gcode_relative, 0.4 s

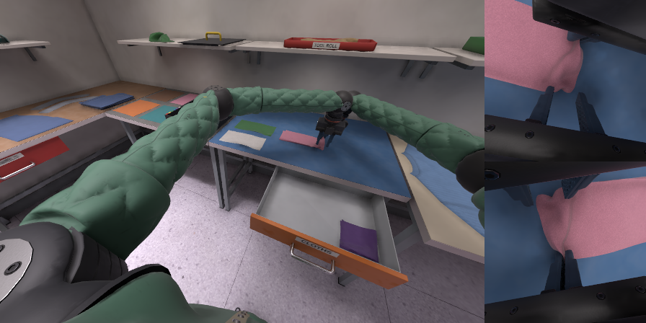R 1004 -58 781, -13 29 -95, 2 96 29, 3. L 914 -59 799, 4 2 -100, -2 -100 -2, 36. Base. Camera 144 33 1260, 69 31 -66, 41 -91 -1

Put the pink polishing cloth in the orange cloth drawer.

T1 G91 G1 X0.0 Y0.0 Z0.0 A0.0 B0.0 C0.0 S4.0
T2 G91 G1 X1.2 Y6.6 Z-11.8 A-1.1 B0.1 C0.0 S36.1
